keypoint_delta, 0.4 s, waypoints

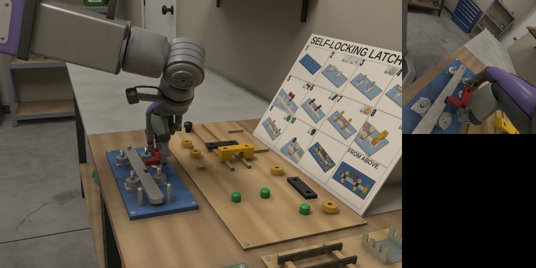R -77 327 762, 0 100 0, -36 0 93, 51, tips 16 13 122, 24 79 123, 6 78 123, -8 29 65, -17 31 57. Base. Camera 376, 1 35 94, 100 -3 0

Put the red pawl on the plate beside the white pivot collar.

R500506504495500511505501483t500512498i498492499m500492499r500500499l501500501 B500500500
